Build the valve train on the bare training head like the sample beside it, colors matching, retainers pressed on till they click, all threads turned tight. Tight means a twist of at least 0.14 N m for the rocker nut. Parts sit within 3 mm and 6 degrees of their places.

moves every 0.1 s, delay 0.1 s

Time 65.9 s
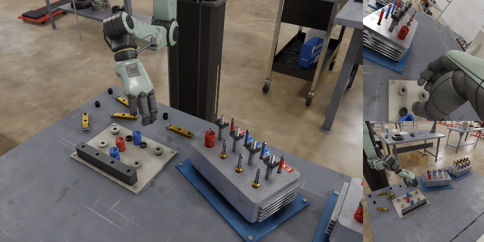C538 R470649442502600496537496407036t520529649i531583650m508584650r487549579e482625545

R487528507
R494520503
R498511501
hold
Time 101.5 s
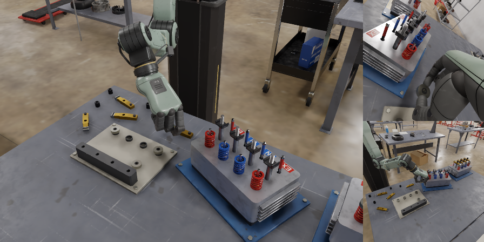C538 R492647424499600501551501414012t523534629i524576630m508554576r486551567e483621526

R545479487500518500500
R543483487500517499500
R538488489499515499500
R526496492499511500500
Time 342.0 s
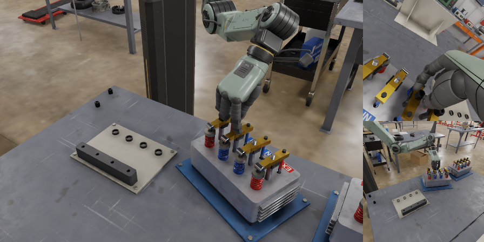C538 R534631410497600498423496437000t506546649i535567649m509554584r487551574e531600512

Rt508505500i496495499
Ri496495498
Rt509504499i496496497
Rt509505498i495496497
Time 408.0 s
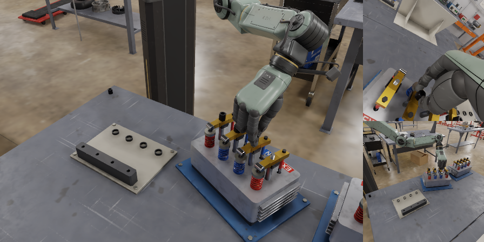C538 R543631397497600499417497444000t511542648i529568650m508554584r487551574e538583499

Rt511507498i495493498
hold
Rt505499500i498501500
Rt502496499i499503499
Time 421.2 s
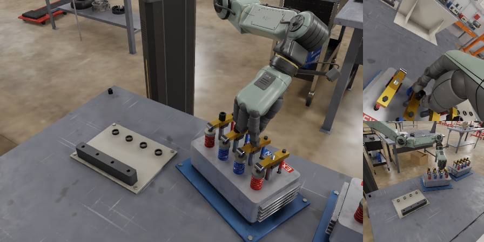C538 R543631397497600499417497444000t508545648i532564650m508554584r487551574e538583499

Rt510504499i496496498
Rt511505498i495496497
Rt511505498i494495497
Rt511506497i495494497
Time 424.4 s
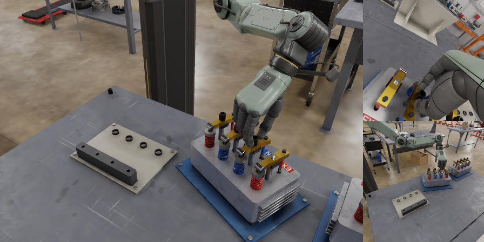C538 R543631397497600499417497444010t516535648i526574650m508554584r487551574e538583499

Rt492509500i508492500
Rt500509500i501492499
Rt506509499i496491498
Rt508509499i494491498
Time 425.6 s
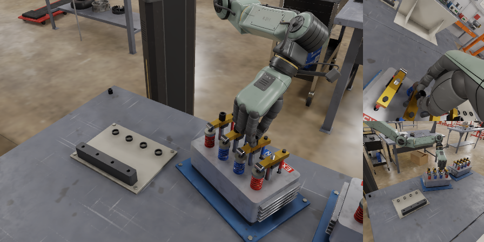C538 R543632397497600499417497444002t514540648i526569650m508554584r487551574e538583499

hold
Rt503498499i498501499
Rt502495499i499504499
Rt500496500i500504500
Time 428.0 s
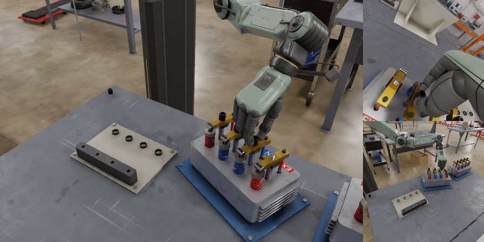C538 R543631397497600499417497444007t520538649i521573650m508554584r487551574e538583499

Rt491500500i508500500
Rt486505500i512496500
Rt487508500i512493500
Rt493508500i506492500
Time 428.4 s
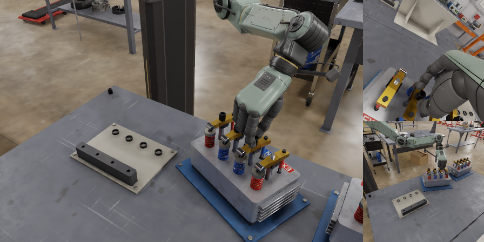C538 R543631397497600499417497444006t509538648i531572650m508554584r487551574e538583499

Rt501508500i500492499
Rt507509499i495490498
Rt508508499i495491498
R500500500t508505500i496496499
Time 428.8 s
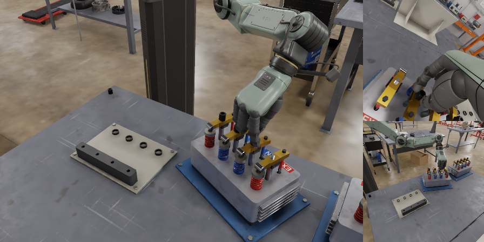C538 R543631397497600499417497444000t507546648i533564650m508554584r487551574e538583499

Rt509504499
Rt509504499i496496498
Rt510504498i496496497
Rt511505498i495496497
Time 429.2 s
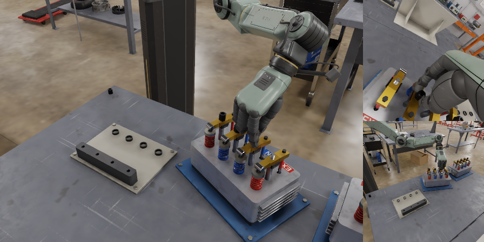C538 R543631397497600499417497444000t510543648i530566651m508554584r487551574e538583499

Rt511506498i495495497
Rt511507498i495494498
Ri496493498
Rt508509497
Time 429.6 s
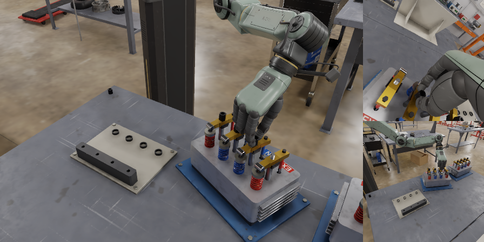C538 R543632397497600499417497444003t517540649i524570651m508554584r487551574e538583499

Rt503498499i498502499
Rt501495499i499504499
Rt499495500i501504500
Rt493498500i506501500
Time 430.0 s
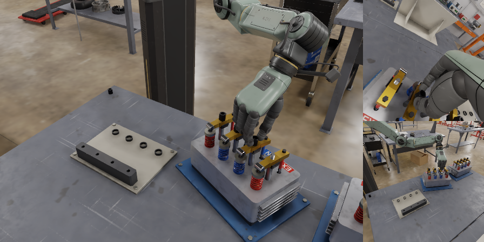C538 R543632397497600499417497444008t520537648i521573650m508554584r487551574e538583499

Rt488503500i512497500
Rt486508500i513493500
Rt490509500i509492500
Rt498508500i502492499
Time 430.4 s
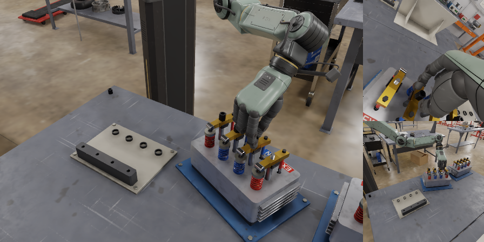C538 R543632397497600499417497444003t507540648i534570650m508554584r487551574e538583499

Rt505509499i496491498
Rt508509499i494491497
Rt509505500i496495499
Ri497496499
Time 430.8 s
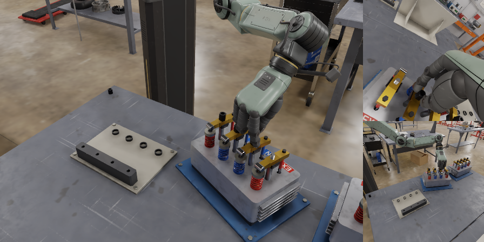C538 R543632397497600499417497444000t507546648i533564650m508554584r487551574e538583499

Rt509504499i497496498
Rt509504499i495496498
Rt510505498i494496497
Rt511505498i494495497
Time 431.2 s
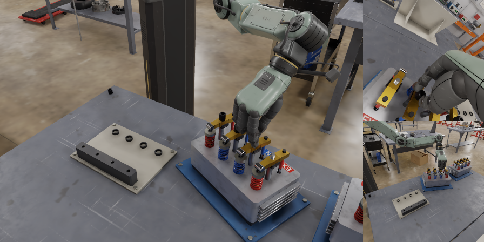C538 R543631397497600499417497444000t510543648i530567650m508554584r487551574e538583499

Rt511507497i495494497
Rt510508497i496493497
Rt509509497
Rt504499500i498501500
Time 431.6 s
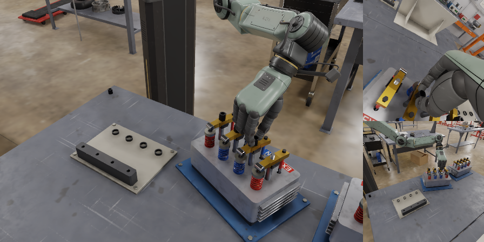C538 R543632397497600499417497444003t518540648i522571650m508554584r487551574e538583499

Rt502496500i499504500
Rt500495500i500504500
R500500500t496497500i504502500
Rt490501500i510499500
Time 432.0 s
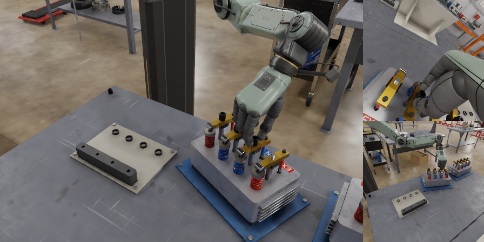C538 R543632397497600499417497444009t520536648i521574650m508554584r487551574e538583499

Rt486506500i513495500
Rt487508500i511493500
Rt495509500i505492500
Rt502509499i498491498
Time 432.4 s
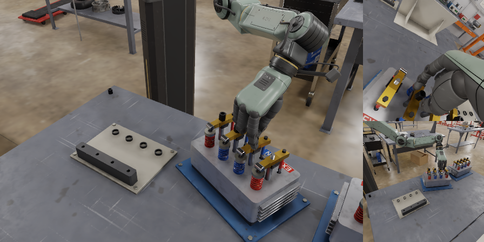C538 R543632397497600499417497444001t505541648i536569651m508554584r487551574e538583499

Rt508509499i495490497
Rt509506500i495494498
Rt508504500
Rt508504499i496496498
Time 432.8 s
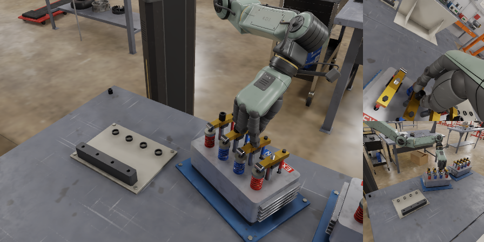C538 R543632397497600499417497444000t508545649i533564650m508554584r487551574e538583499

Rt509504499i496496498
Rt510505498i495496498
Rt511505498i495495498
Rt512506497i495495497
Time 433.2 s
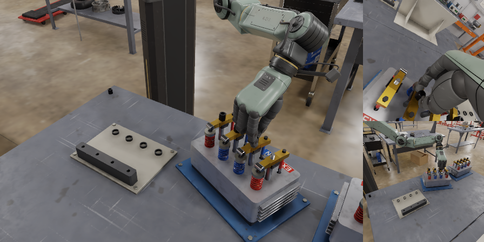C538 R543632397497600499417497444000t511542648i529567650m508554584r487551574e538583499

Ri495494497
Rt510508497
Rt505500500i497501500
Rt504497500i499503500
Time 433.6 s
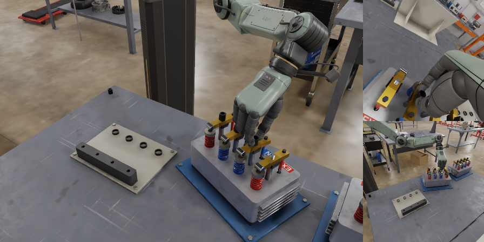C538 R543632397497600499417497444003t518539648i522570650m508554584r487551574e538583499

Rt503496500i499505500
Rt499497500i502503500
Rt492500500i507501500
Rt487504500i512496500
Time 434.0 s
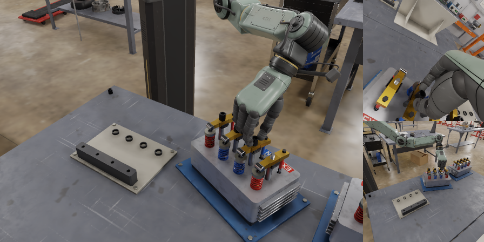C538 R543632397497600499417497444010t520535648i522575650m508554584r487551574e538583499

Rt486508500i513493500
Rt492508500i508492500
Rt500508500i501492499
Rt506509499i495491498
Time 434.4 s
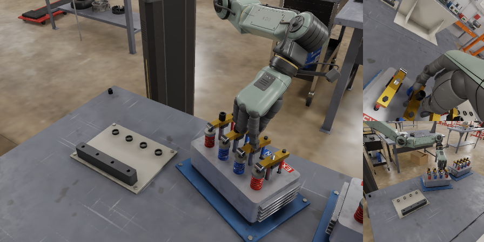C538 R543632397497600499417497444000t505543648i536567650m508554584r487551574e538583499

Rt508509499i494491497
Rt508506500i496495499
Rt508505499i497496498
Rt509505499i497496498
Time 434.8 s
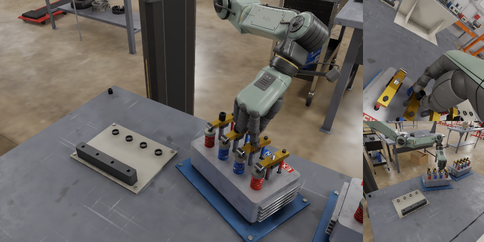C538 R543632397497600499417497444000t507544649i532564650m508554584r487551574e538583499

Rt510505499i497496498
Rt510505499i496496498
Rt511505499i496496498
Ri496496498
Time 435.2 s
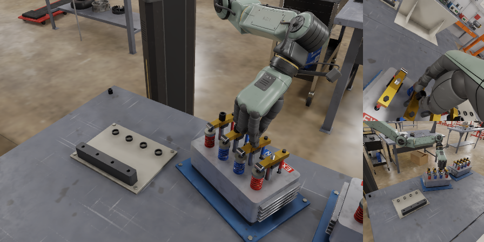C538 R544632397497600499417497444000t511542649i530566650m508554584r487551574e538583499

Rt507507498i497495498
hold
Rt499498499i499504500
Rt497496499i501507500
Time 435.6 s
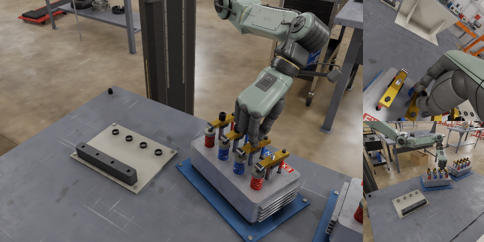C538 R544632396497600499417497444000t516541649i527567650m508554584r487551574e538582499

Ri502506500
R498500502t495499500i504502500
Rt493503500i506498500
Rt492505500i507495500
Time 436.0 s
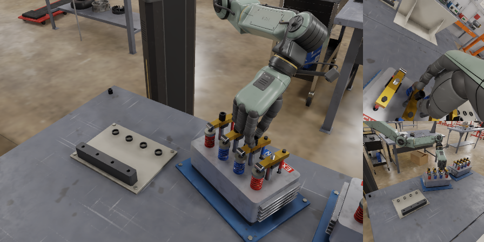C538 R543632397497600499417497444007t511537648i530573650m508554584r487551574e538583499

Rt494506500i505494500
Rt499506500i501493499
Rt505508500i496492499
Rt508509499i494491498
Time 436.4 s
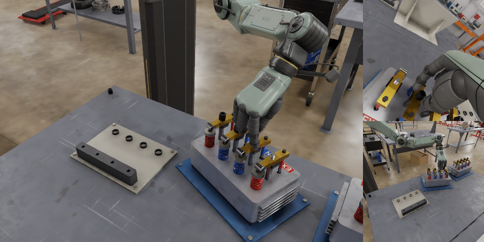C538 R543632397497600499417497444000t505544648i536566650m508554584r487551574e538583499

Rt509505500i496494499
Ri497495499
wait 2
Ri498495498
Rt508505499
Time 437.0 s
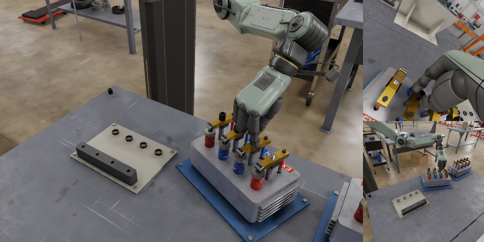C538 R543632397497600499417497444000t507545648i532564651m508554584r487551574e538583499

hold
Rt509505499
hold
Rt507507499i498494497
Rt503503500i499499498
Rt499498500i502503499
Rt499497500i503504500
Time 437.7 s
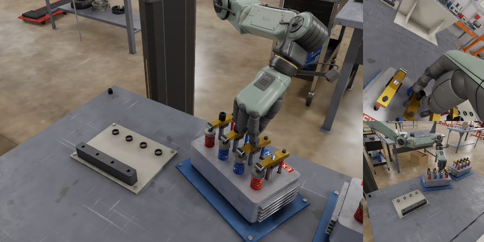C538 R543632397497600499417497444000t507545648i532565650m508554584r487551574e538583499

Rt502495501i501506501
Rt506493501i495507501
Rt511493500i491506500
Rt511495500i490504500
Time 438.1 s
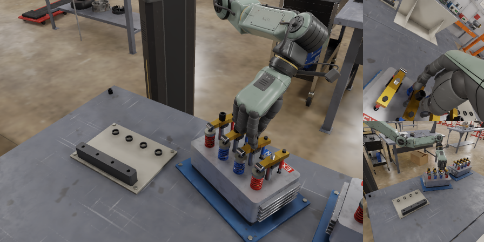C538 R543632397497600499417497444004t508540648i533571650m508554584r487551574e538583499

Rt499501500i500500501m500500501
Rt503500500i496502500m500499505r500498504
Rt503500500m500499506r500498505
Ri494502499
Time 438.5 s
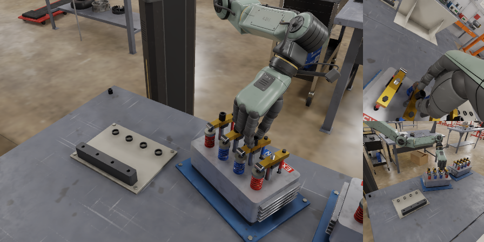C538 R543632397497600499417497444008t514537649i526575651m508553585r487550575e538583499

R500500500500499500500
R500500500500494500500t500497500i498504500
R500500500500488500500t500497500
R500499500500480500500
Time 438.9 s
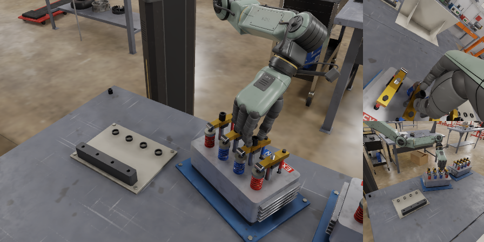C538 R543632397497600499419497441010t519535648i521577650m508552590r487549579e537584500

R499500501500473500500i500501500
R499500501500471500500
R499500501500470499500
R499500500499470499500
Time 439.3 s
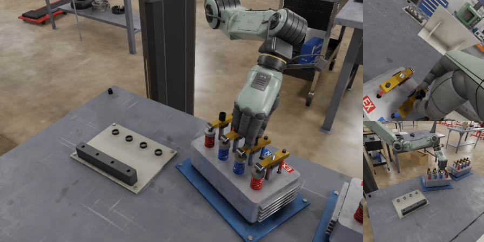C538 R543632397497600498446497416014t519533648i520580650m508553590r487549579e532594506

R500500500499470500500
R500500500500471500500
R499500500500471499500
R499501500500470499500
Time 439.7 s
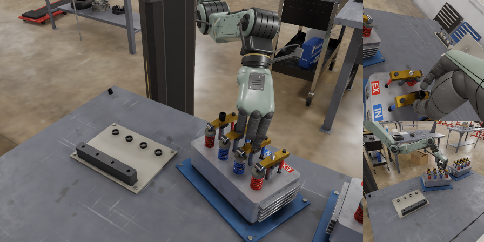C538 R543631397498600497490496401014t519533648i520580650m508553590r487549579e524600510

R499500500500471499500
R499499499500476499500
R500499499500482499500
R501500500501490499500
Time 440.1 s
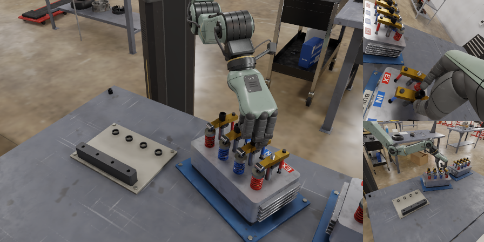C538 R543632397500600496531496405014t519533648i520580650m508553590r487549579e518599508

hold
R500500500500500500500
hold
Rt500501500i500498500
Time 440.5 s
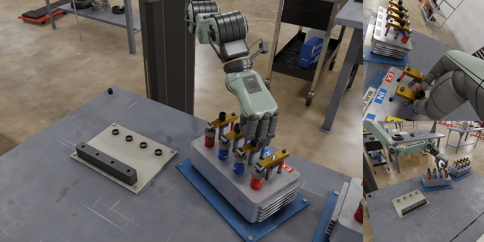C538 R543632397501600496540496408014t519533648i520580650m508553590r487549579e517598507

Rt500505500i500495500
hold
Ri500495500
Rt500504500i501495500
Ri501495500
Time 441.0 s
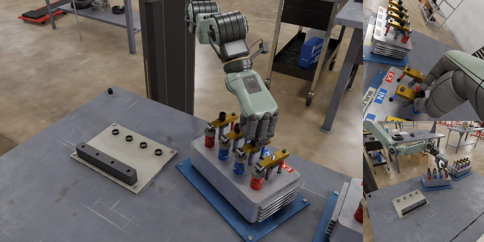C538 R543632397501600496539496408007t519537648i521575650m508553590r487549579e517598507

Rt500499500
Rt501505499i501493498m500500498r500500499
Rt501513496i502487495m500499496r500500497
Rt502519494i503481493r500500496
R500500501500501500500m500500496
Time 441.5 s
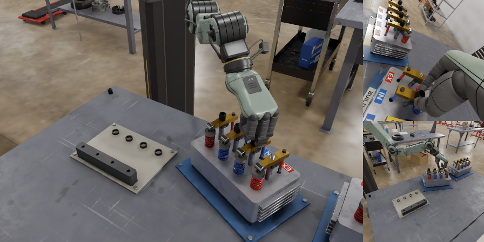C538 R543632397501600496539496408003t520539648i521571650m508552587r487549577e517598507

R500499501500507500500t501518494m500500496r500500497
R500499501500513500500m500500496r500500497
R500499501500517500500m500500496r500500497
R500500501500518500500t503517494i503482493m500500496r500501497
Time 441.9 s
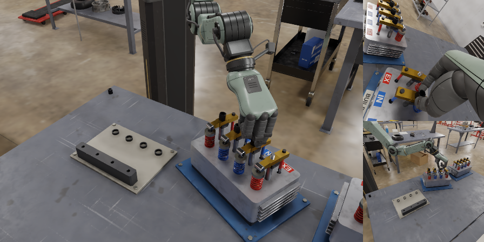C538 R543632397500600496526496404002t518540648i522571650m508552583r487549573e518599508

R500499501500517500500t504517495m500500496r500501497
R500499500500517501500
R500499500500517501500t506517495m500501497r500501497
R499499501500518500500
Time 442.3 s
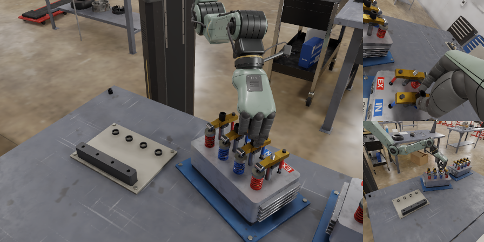C538 R543632397499600496500496400002t515540648i522570649m508552578r487550570e522600510

R499499501500518500500t509518494m500501498r500501498
R499499501500517501500
R500499502500517501500
R500499501500518501500
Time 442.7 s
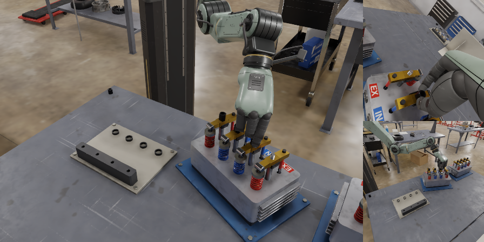C538 R543632397499600497473496404002t515541648i522570649m508553576r487551568e526599510

R500499501500518500500
R500499502500517500500t511518495i502484494m500501499r500501499
R500499502501511500500
Rt513518495
